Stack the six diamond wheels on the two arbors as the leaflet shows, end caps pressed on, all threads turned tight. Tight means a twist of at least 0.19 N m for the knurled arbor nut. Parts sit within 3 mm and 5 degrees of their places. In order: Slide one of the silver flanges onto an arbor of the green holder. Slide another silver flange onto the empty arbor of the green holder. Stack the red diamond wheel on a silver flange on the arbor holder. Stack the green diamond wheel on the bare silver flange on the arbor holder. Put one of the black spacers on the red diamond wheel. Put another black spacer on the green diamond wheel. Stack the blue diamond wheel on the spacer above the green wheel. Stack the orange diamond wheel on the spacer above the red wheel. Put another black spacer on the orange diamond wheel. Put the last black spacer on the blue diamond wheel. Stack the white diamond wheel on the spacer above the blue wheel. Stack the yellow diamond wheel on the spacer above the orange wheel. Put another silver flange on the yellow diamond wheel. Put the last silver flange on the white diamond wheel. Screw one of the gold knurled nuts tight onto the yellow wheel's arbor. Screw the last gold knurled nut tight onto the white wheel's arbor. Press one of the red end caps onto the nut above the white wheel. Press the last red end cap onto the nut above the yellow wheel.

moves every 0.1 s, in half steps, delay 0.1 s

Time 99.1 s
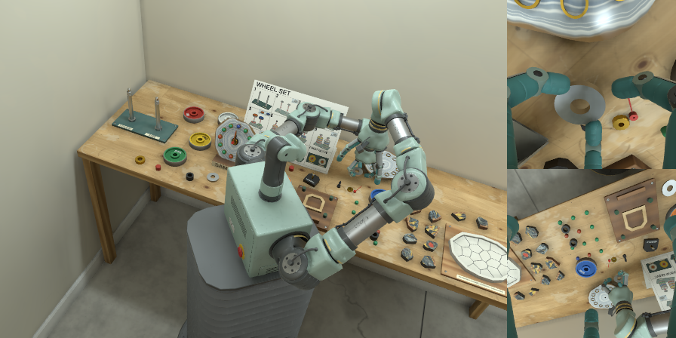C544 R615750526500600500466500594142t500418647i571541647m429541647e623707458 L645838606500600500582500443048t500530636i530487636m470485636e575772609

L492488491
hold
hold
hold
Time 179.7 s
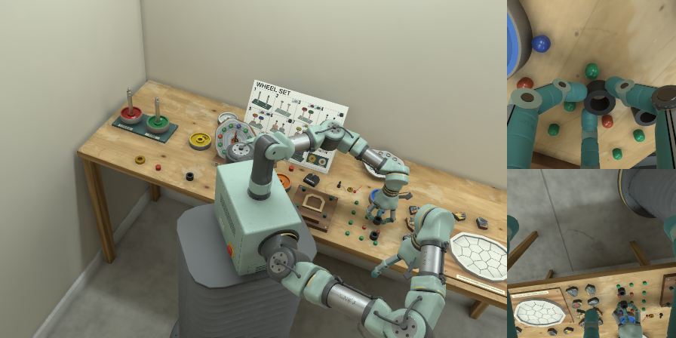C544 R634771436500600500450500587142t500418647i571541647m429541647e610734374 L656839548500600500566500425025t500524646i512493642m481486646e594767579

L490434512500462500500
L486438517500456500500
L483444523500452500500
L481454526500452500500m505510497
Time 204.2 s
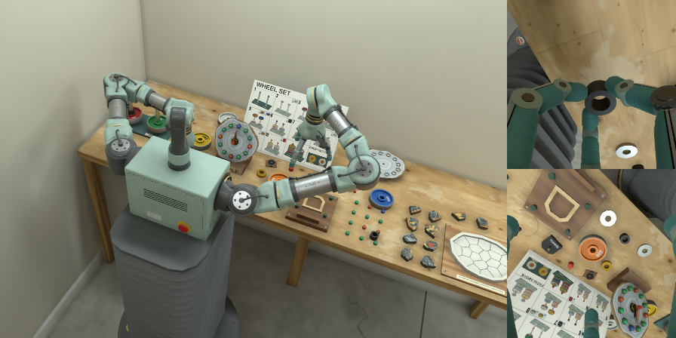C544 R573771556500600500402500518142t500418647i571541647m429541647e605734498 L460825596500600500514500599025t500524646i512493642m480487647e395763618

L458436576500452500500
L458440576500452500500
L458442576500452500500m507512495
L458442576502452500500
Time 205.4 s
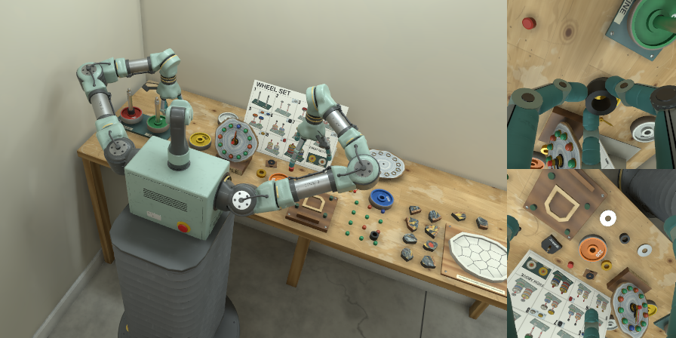C544 R573771556500600500402500518142t500418647i571541647m429541647e605734498 L441797635500600500437500578025t500524647i512493642m479488647e376749609

L456454580500452500500
L456460582500452500500
L456470582502452500500
L458482578502456500500
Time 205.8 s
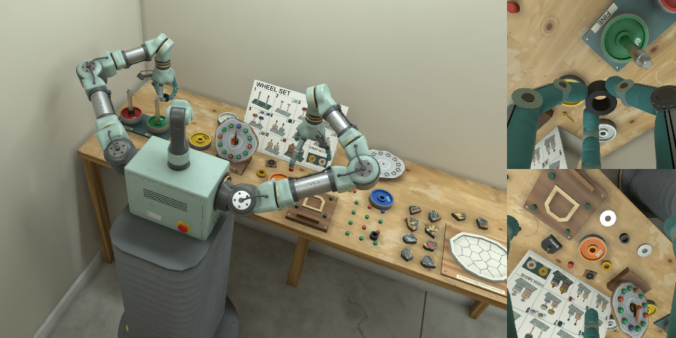C544 R573771556500600500402500518142t500418647i571541647m429541647e605734498 L434790648500600499418500558025t500524647i512493642m479488647e377745608

L462494570502460502500
L470506554500468502500
L478512536500478502500
L488512520502486500500
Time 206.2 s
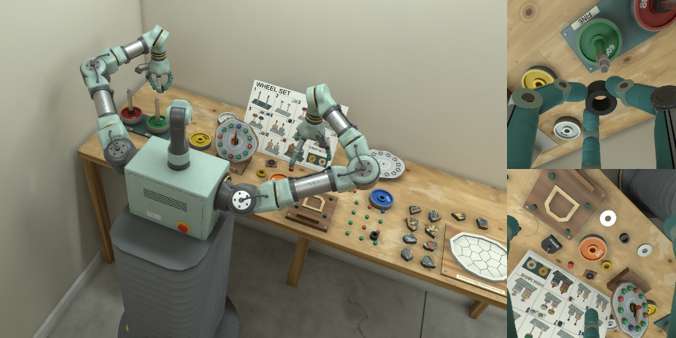C544 R573771556500600500402500518142t500418647i571541647m429541647e605734498 L428790660499600499407500538025t500524647i511493642m479488647e380744609

L494508508
L498504502
hold
hold
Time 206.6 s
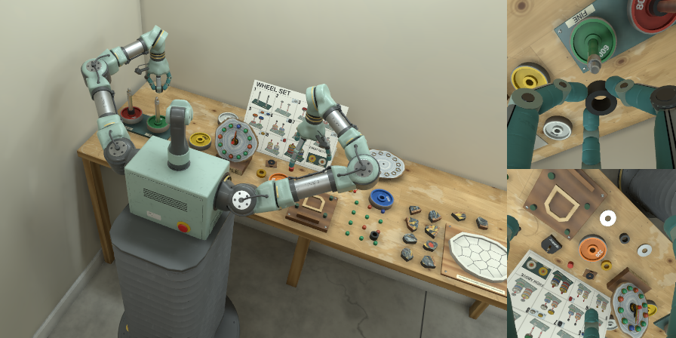C544 R573771556500600500402500518142t500418647i571541647m429541647e605734498 L427791661500600500406499535025t500524647i511493642m479488647e380745610

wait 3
L500498496
hold
Lm507511496
hold
hold
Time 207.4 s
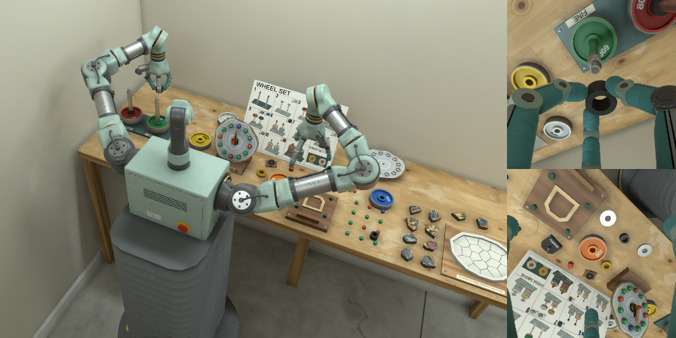C544 R573771556500600500402500518142t500418647i571541647m429541647e605734498 L427791661499600500406499535025t500524647i511493642m479488647e380745610

L492508486
L484518476
L482528472
L484534478
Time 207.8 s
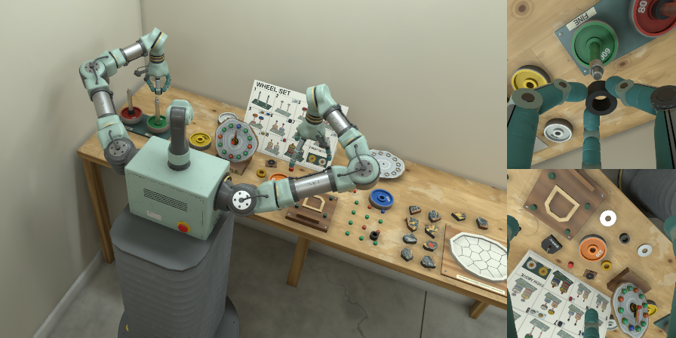C544 R573771556500600500402500518142t500418647i571541647m429541647e605734498 L425794659499600500406499535025t500524647i511493642m479488647e377747609

L492534486
L496534494
L500528496
L500522498
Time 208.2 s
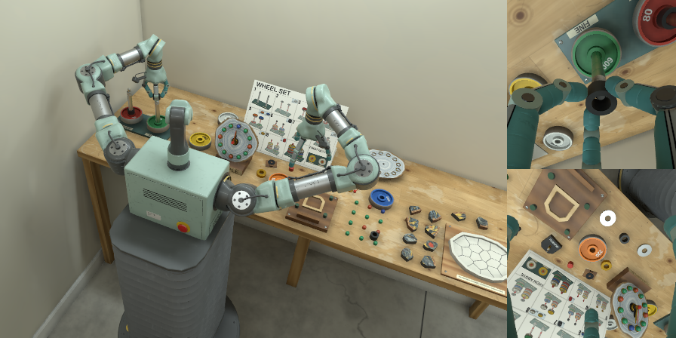C544 R573771556500600500402500518142t500418647i571541647m429541647e605734498 L424800657499600500406499535025t500524647i511493642m479488647e375751608

L500514498
hold
hold
hold
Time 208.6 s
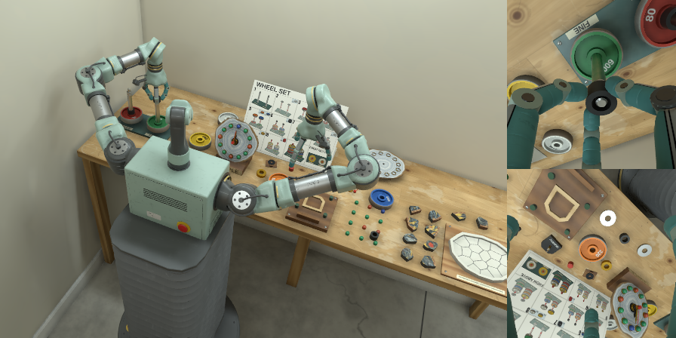C544 R573771556500600500402500518142t500418647i571541647m429541647e605734498 L425802657499600500406499535025t500524647i511493642m479488647e374752608

hold
L498506496506500502500
L498514496512500502500
L498524494518500502500
L500528494522500502500
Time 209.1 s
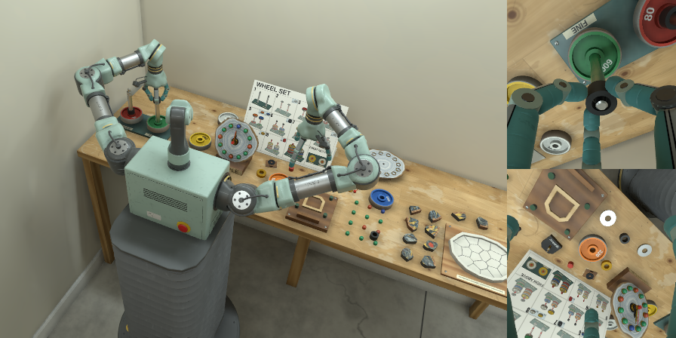C544 R573771556500600500402500518142t500418647i571541647m429541647e605734498 L424804657499600504406497535025t500524647i511493642m479488647e374753608

L500532494524500504500
L500534494524500504500
L500536494524500504500
L500536494524500504500
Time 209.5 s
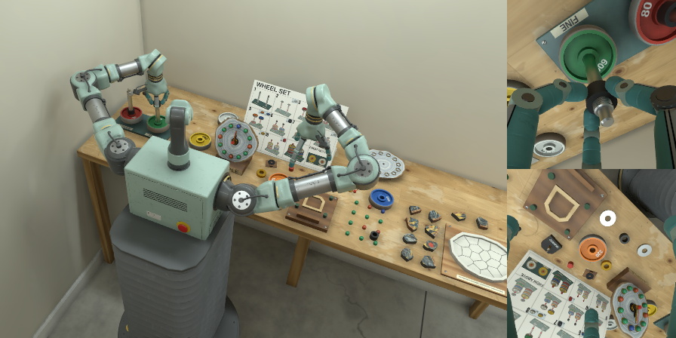C544 R573771556500600500402500518142t500418647i571541647m429541647e605734498 L424809657496598517406491534025t500524647i511493642m479488647e370757606

L500536494524500504500
L500536494524500504500
L500538494524500502500
L500538494524500502500e490518494
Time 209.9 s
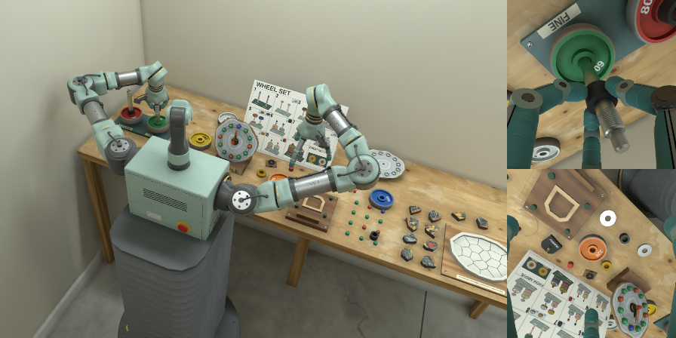C544 R573771556500600500402500518142t500418647i571541647m429541647e605734498 L424815657494595530407484532025t500524647i511493642m479488647e367761605

L500542494522500502500
L500546496520500504500
L500554496
L500556498
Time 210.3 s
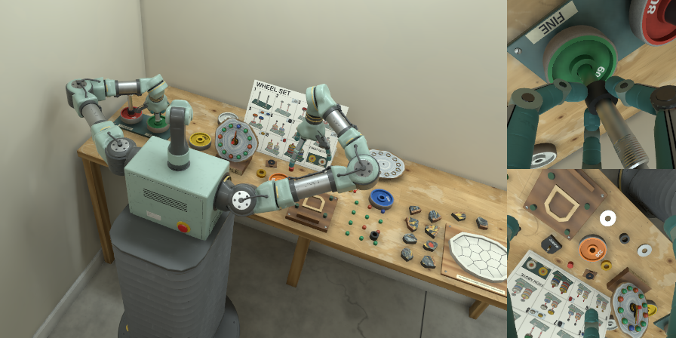C544 R573771556500600500402500518142t500418647i571541647m429541647e605734498 L425823657493591541407479530025t500524647i511493642m478488647e365764604

L500550498
L500538498t500494497m507507496
Lt500498499m502503499
Lt500501500i501500500m499500500
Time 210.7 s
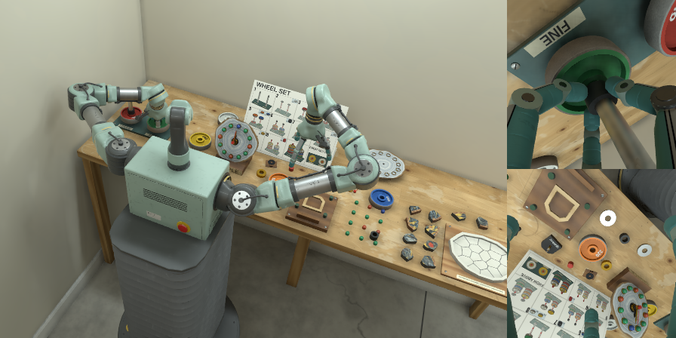C544 R573771556500600500402500518142t500418647i571541647m429541647e605734498 L425831657492590543407478529026t500524646i511493642m478488647e365768604

Lt500502500i502499500m498499500
Lt500503500i504498500m497499500
Lt500504500i504497501m496498500
Lt500505500i509495502
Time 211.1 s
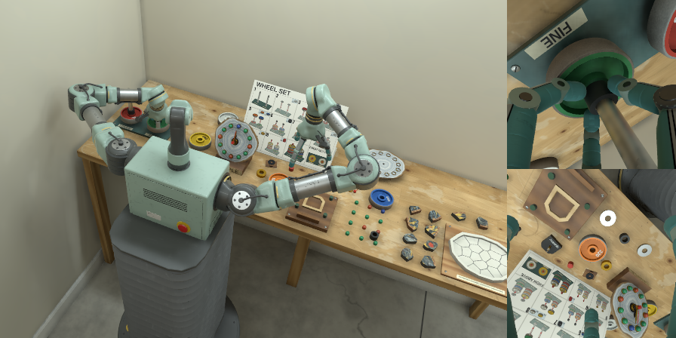C544 R573771556500600500402500518142t500418647i571541647m429541647e605734498 L425831657492590543407478529031t500527646i514492642m476487647e365769604

Lt500502500i509494503m498499499
Li510494503
Li511494504
Li511493504
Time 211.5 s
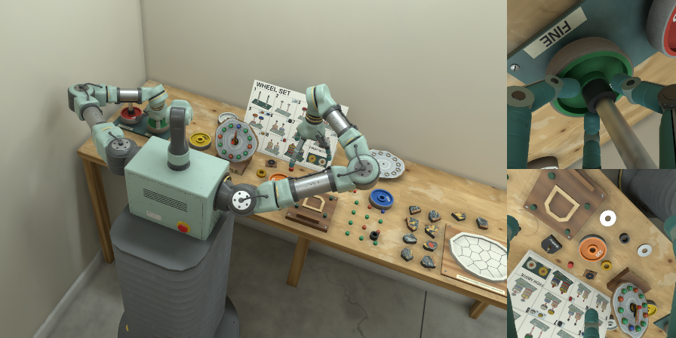C544 R573771556500600500402500518142t500418647i571541647m429541647e605734498 L425831657492590543407478529039t500530647i519489644m474485647e365769604

L498500496i512493504
L498500496i513492504
L498496494i514492504
L498492494i514492503
L498488494i514492503
